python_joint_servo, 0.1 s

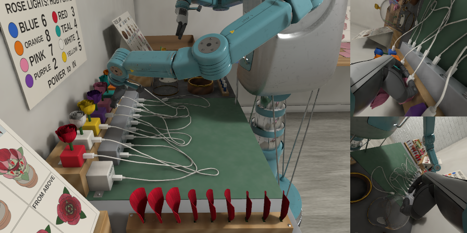R joints 53 69 -44 125 96 -66 -47, 398 -220 257, 24 0 -97, 0 100 0, 8, tips 18 31 107, 18 63 108, 6 43 74. L joints 64 26 -59 56 85 -53 -87, 640 171 102, 45 6 -89, 2 100 8, 5, tips 20 -33 107, 19 -60 110, 6 -45 63. Torso joints 328. Base. Camera 383 1013 512, 3 -88 -48, -100 -2 -3
right.servo_j([0.928, 1.198, -0.763, 2.187, 1.682, -1.155, -0.820])
right.gripper.move(0.008)
right.move_thumb(0.018, 0.031, 0.107)
right.move_index(0.018, 0.063, 0.108)
right.move_middle(0.006, 0.043, 0.074)
left.servo_j([1.112, 0.456, -1.034, 0.985, 1.486, -0.929, -1.524])
left.gripper.move(0.005)
left.move_thumb(0.020, -0.033, 0.107)
left.move_index(0.019, -0.060, 0.110)
left.move_middle(0.006, -0.045, 0.063)
torso.move(0.328)
base.move(0.000, 0.000, 0.000)

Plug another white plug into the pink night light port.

right.servo_j([0.927, 1.198, -0.763, 2.189, 1.681, -1.154, -0.818])
right.move_thumb(0.018, 0.030, 0.107)
right.move_index(0.018, 0.064, 0.108)
right.move_middle(0.006, 0.044, 0.074)
left.servo_j([1.096, 0.523, -1.066, 1.124, 1.463, -0.916, -1.416])
left.gripper.move(0.011)
left.move_thumb(0.019, -0.028, 0.107)
left.move_index(0.018, -0.066, 0.109)
left.move_middle(0.006, -0.044, 0.067)
